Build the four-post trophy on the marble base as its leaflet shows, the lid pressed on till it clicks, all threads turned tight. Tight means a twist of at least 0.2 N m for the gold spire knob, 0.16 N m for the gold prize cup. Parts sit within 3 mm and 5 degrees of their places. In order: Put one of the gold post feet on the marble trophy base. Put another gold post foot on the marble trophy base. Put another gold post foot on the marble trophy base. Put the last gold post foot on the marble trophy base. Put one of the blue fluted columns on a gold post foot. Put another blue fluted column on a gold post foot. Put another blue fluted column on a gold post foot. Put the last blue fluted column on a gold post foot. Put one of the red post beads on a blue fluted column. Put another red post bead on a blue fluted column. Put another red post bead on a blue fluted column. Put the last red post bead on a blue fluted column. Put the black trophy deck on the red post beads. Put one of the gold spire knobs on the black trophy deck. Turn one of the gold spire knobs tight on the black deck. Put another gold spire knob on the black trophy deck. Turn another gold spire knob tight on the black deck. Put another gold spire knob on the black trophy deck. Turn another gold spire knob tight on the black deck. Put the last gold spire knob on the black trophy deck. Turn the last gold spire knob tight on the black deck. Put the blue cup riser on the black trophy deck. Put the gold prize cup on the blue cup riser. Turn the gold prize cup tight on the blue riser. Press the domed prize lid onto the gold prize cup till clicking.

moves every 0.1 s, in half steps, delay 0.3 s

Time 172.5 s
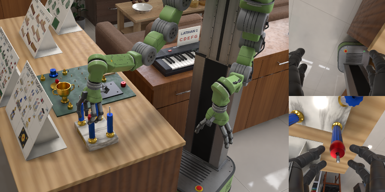C535 R445750559482597481572499430047t518469647i518532647m482531647r482469647e505705629 L584758545500600500422500562126t518574647i518426647m482426647r482574647e619718610

R516440518
R520418527500502500500
R518408539502506500500
R501420558501510502500
R484444578500514502500e498490534
R466476593500518502500e498500545 Le500498500
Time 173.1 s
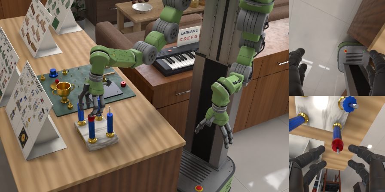C535 R448736564481596481571499430047t518469647i518531647m482531647r482469647e506703631 L584758545500600500422500562126t518574647i518426647m482426647r482574647e619718610

R454500598501520504500i500499500m500499500r500501500
R453518598501520504500t500504500i500493499m500493499r500507499
R455522596499520504500t500502500i500498500m500498500r500502500
R459526597499522506500t500506499i500492498m500492498r500508498
R461532596499522506500t500499500i500502500m500502500r500498500
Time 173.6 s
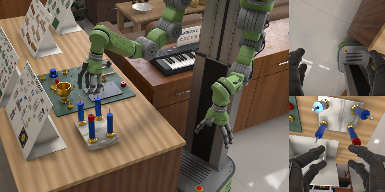C535 R441728586475595483559501420046t518469647i518531647m482531647r482469647e507706643 L584758545500600500422500562126t518574647i518426647m482426647r482574647e619717610

R464538594497520505500
R464544592496520507500r500496501
R468550591499520506500
R472556586499518506500
R474570574497516505500
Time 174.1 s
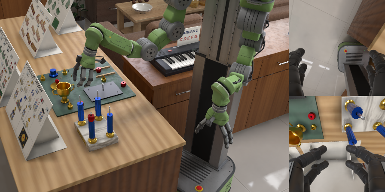C535 R429737612468594486543501410041t518471646i518528646m482528646r482472646e509715656 L584758545500600500422500562126t518574647i518426647m482426647r482574647e619717610

R480582561497512505500
R489594540499508504500
R495596521499506504500
R500582508
R503562503
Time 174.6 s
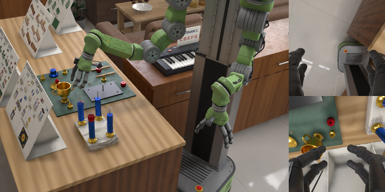C535 R421756633462592488529500404043t518471647i518529646m482529646r482471647e515723665 L584758545500600500422500562126t518574647i518426647m482426647r482574647e619717610

R504532499
hold
R502498500
hold
R502502500
